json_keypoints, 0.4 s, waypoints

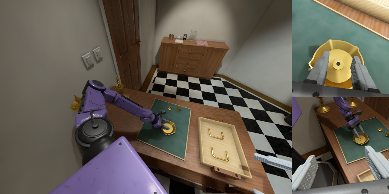R 372 -141 370, -13 83 -55, 97 21 9, 94. L 459 214 59, 57 -51 -65, -67 -75 0, 44. Base. Head 48 46. Camera 104 60 734, 47 51 -72, 74 -67 0
{"right": {"points": [387.9, -240.6, 435.8, 316.9, -153.2, 365.3, 428.0, -129.4, 375.1]}, "left": {"points": [391.1, 274.6, 136.7, 437.8, 189.8, 59.0, 480.4, 237.5, 58.8]}, "base": [0.0, 0.0, 0.000], "head": [0.833, 0.807]}

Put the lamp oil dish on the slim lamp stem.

{"right": {"points": [388.4, -240.6, 435.6, 317.4, -153.2, 365.2, 428.5, -129.4, 374.9]}, "left": {"points": [400.6, 266.9, 107.3, 447.4, 182.2, 29.5, 489.9, 229.9, 29.4]}}
